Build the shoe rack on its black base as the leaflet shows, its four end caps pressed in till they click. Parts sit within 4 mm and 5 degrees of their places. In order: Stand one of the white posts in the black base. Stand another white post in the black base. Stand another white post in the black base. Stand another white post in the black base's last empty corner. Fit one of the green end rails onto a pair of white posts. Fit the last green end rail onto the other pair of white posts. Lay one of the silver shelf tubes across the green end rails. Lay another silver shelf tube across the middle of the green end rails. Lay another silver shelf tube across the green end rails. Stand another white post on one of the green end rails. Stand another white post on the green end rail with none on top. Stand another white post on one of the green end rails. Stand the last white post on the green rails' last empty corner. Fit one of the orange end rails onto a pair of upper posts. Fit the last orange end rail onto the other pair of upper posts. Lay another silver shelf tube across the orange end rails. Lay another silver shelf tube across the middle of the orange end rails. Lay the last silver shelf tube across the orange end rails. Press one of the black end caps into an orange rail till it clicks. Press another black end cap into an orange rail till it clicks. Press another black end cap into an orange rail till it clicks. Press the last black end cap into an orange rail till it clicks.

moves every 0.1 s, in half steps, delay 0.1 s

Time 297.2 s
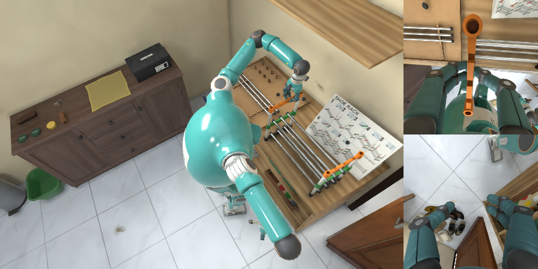C557 R536869314499600500520501598059t500461645i512537646m488537646e544746278 L585763465495600506545508411006t500511645i512489646m488489646e546705524

L500512500
L500512500e499498502
L500512500
L500510500498502499500
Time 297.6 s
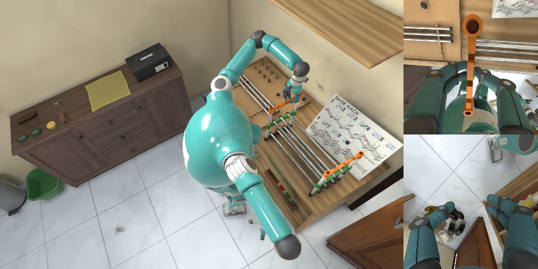C557 R536869314499600499520501598059t500461645i512537646m488537646e544746278 L585766465495600506545508411006t500511645i512489646m488489646e546706524

L500510500
L500512500
L501508498
hold
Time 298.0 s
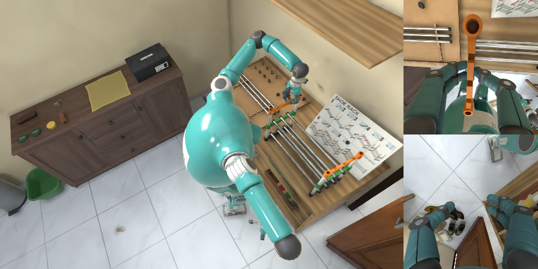C557 R536869314499600499520501598059t500461645i512537646m488537646e544746278 L585768465495600505544507410006t500511645i512489646m488489646e546707524

L500500500
hold
Lt500479489i500517492m500519490
Lt500490496i500508497m500509496
Lt500501500i500499500m500499500
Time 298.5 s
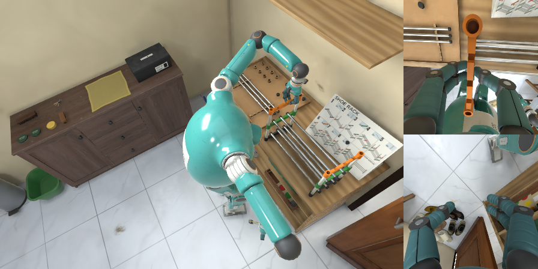C557 R536869314499600500520501598059t500461645i512537646m488537646e544746278 L585768465495600505544507410006t500512645i512488646m488489646e546707524

Lt500502500i500498500m500498500
Lt500503500i500497500m500497500
Lt500503500i500497500m500497500
Lt500503500i500497500m500497500
Lt500503500m500497500
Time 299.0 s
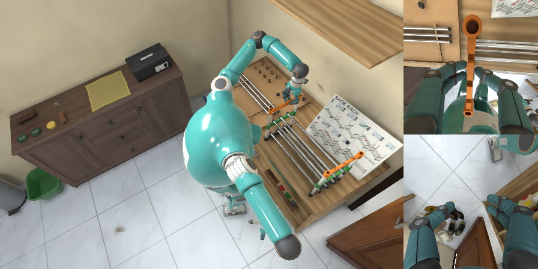C557 R536869314499600500520501598059t500461645i512537646m488537646e544746278 L585768465495600505544507410014t500516645i512484646m488485647e546707524

Li500498500
Lt500502500m500498500
hold
L500484500
L500462500m500501500
L499450504t500497500i500501500m500502500
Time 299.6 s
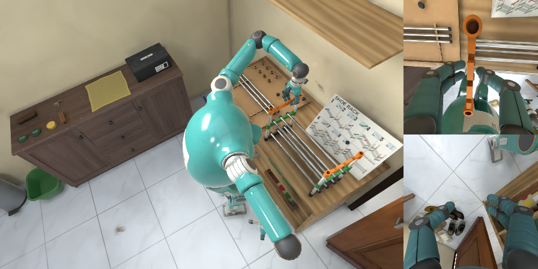C557 R536869314499600500520501598059t500461645i512537646m488537646e544746278 L585767465495600505544507410019t500519645i512483646m488482647e546706524

L495450512t500500501i500500501m500501500
L486456535501494498500
L475464562500488497500t500501500
L468482580498478496500
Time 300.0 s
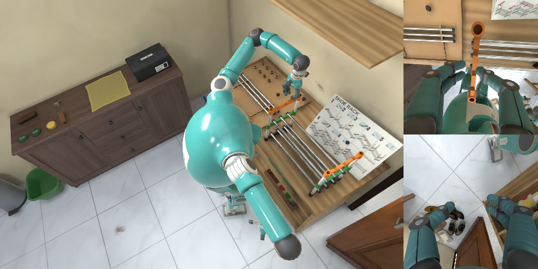C557 R536869314499600500520501598059t500461645i512537646m488537646e544746278 L584757468496600506545507411018t500518646i512482647m488483646e542703526

L468500583498470493500e417500553
L472524578498464490500i500501499
L475542568498464490500
L479560560499464492500
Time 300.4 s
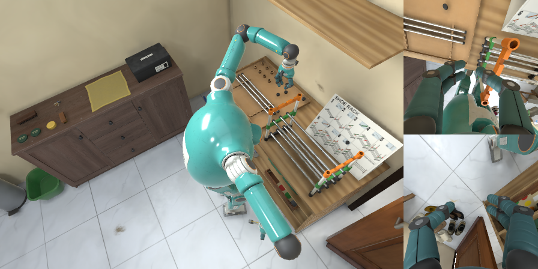C557 R536869314500600500520501598059t500461645i512537646m488537646e544745278 L577756485500600503563502422018t500518645i512483647m488483646e525703537

L481562554498464490500
L481566552498462490500
L478566549498462490500
L478566549498464490500
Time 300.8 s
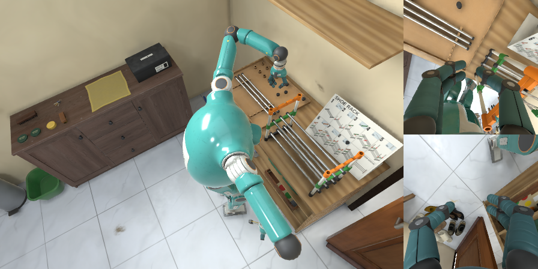C557 R536869314499600500520501598059t500461645i512537646m488537646e544746278 L573770497506600502582496442018t500518645i512484646m488483646e512708544

L475566549498464490500
L475568549498462490500
L473566548498462490500
L473566545498464490500
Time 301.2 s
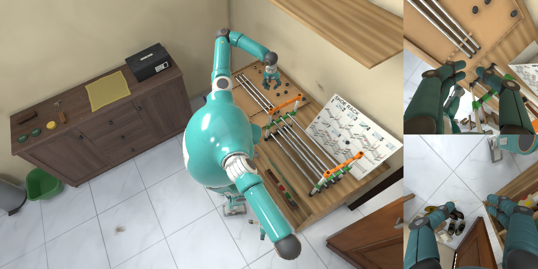C557 R536869314499600500520501598059t500461645i512537646m488537646e544746278 L568784508512599503594489467018t500518645i512484646m488483646e499711546

L471566544498464490500
L469568544498464490500
L469568544498464490500
L468568541498462490500
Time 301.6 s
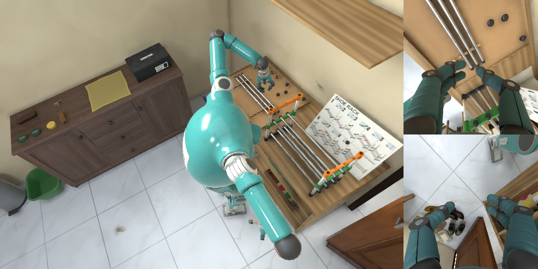C557 R536869314499600500520501598059t500461645i512537646m488537646e544746278 L562799517518598506598482494018t500518645i512483646m488483646e490712547

L470568540498462490500
L468570538499464489500
L467568540499464489500
L467566537498466490500
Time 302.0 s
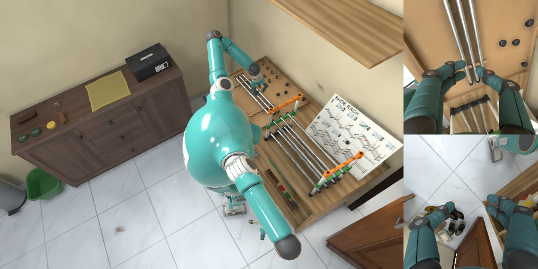C557 R536869314499600500520501598059t500461645i512537646m488537646e544746278 L555813526523597510595475521018t500518645i512483646m488483646e487713547

L466566534496470492500
L471556528497478495500
L478544523500486497500
L487526513501492498500
